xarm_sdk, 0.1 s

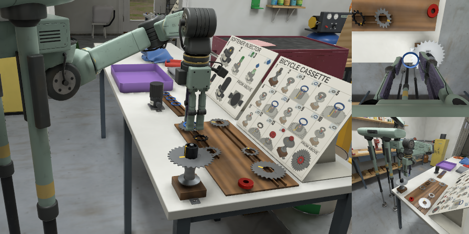R 411 -358 976, 0 0 -100, -49 -87 0, 41. Base. Camera -237 -908 1322, 68 63 -37, 70 -72 5
arm.set_servo_cartesian([411.1, -357.7, 975.9, -179.7, 0.0, -29.4])
arm.set_gripper_position(290)
base.move(0.0, 0.0, 0.0)

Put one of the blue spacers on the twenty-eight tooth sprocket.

arm.set_servo_cartesian([380.8, -387.5, 970.9, -179.7, 0.0, -37.4])
arm.set_gripper_position(250)
base.move(-0.1, -0.1, 0.0)
